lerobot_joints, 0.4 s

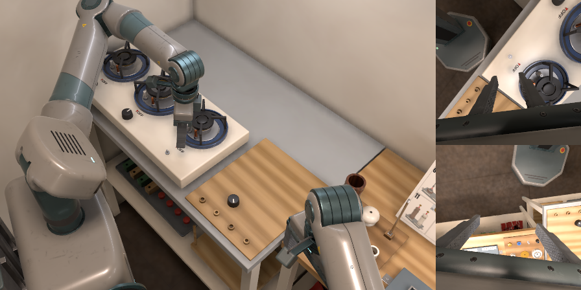R joints 125 54 -92 123 -58 100 -108, 432 -261 274, 0 0 -100, 0 100 0, 128. L joints 115 59 -99 135 -70 95 -131, 397 297 150, -8 8 -99, 43 90 4, 48. Torso joints 646. Base. Camera 108 -522 1135, 28 58 -77, 90 -44 0
{"right_j1.pos": 124.6, "right_j2.pos": 53.8, "right_j3.pos": -92.1, "right_j4.pos": 123.5, "right_j5.pos": -58.5, "right_j6.pos": 100.0, "right_j7.pos": -107.8, "right_grip.pos": 100, "left_j1.pos": 115.0, "left_j2.pos": 59.4, "left_j3.pos": -99.4, "left_j4.pos": 135.4, "left_j5.pos": -69.6, "left_j6.pos": 95.5, "left_j7.pos": -130.6, "left_grip.pos": 38, "t1.pos": 646.2, "forward.pos": 0.0, "left.pos": 0.0, "turn_left.pos": 0.0}

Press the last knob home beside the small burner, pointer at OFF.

{"right_j1.pos": 124.7, "right_j2.pos": 53.9, "right_j3.pos": -92.0, "right_j4.pos": 123.5, "right_j5.pos": -58.4, "right_j6.pos": 99.9, "right_j7.pos": -107.8, "right_grip.pos": 100, "left_j1.pos": 111.0, "left_j2.pos": 36.7, "left_j3.pos": -96.5, "left_j4.pos": 124.1, "left_j5.pos": -68.2, "left_j6.pos": 93.6, "left_j7.pos": -142.8, "left_grip.pos": 38, "t1.pos": 646.3, "forward.pos": -0.2, "left.pos": 0.0, "turn_left.pos": 0.0}
